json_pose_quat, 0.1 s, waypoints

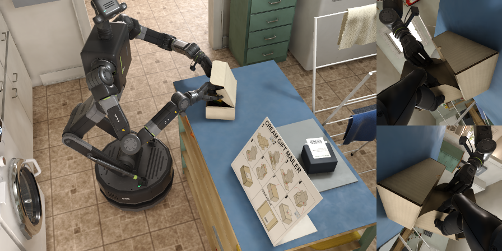R 578 -121 133, 98 3 -22, -3 100 0, 0, tips 14 41 123, 20 57 125, 4 54 124, -12 53 120, -28 55 109. L 587 40 134, 97 -6 -23, 7 100 0, 0, tips 14 -37 123, 22 -51 125, 4 -51 124, -12 -51 121, -26 -50 108. Base. Camera 623 -1512 1412, -10 67 -73, 99 11 -4
{"right": {"position": [0.578, -0.121, 0.133], "rotation": [0.625, -0.009, 0.781, 0.008], "gripper": 0.000, "thumb": [0.014, 0.041, 0.123], "index": [0.020, 0.057, 0.125], "middle": [0.004, 0.054, 0.124], "ring": [-0.012, 0.053, 0.120], "little": [-0.028, 0.055, 0.109]}, "left": {"position": [0.587, 0.040, 0.134], "rotation": [0.621, 0.026, 0.783, -0.020], "gripper": 0.000, "thumb": [0.014, -0.037, 0.123], "index": [0.022, -0.051, 0.125], "middle": [0.004, -0.051, 0.124], "ring": [-0.012, -0.051, 0.121], "little": [-0.026, -0.050, 0.108]}, "base": [0.000, 0.000, 0.000]}

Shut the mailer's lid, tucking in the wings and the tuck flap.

{"right": {"position": [0.571, -0.119, 0.119], "rotation": [0.628, -0.013, 0.778, 0.011], "thumb": [0.017, 0.052, 0.119], "index": [0.021, 0.050, 0.122], "middle": [0.004, 0.053, 0.123], "ring": [-0.012, 0.054, 0.121], "little": [-0.027, 0.057, 0.109]}, "left": {"position": [0.579, 0.038, 0.122], "rotation": [0.643, 0.029, 0.765, -0.024], "thumb": [0.016, -0.049, 0.119], "index": [0.020, -0.042, 0.121], "middle": [0.004, -0.050, 0.123], "ring": [-0.012, -0.051, 0.120], "little": [-0.027, -0.051, 0.109]}, "base": [0.000, 0.000, -0.001]}
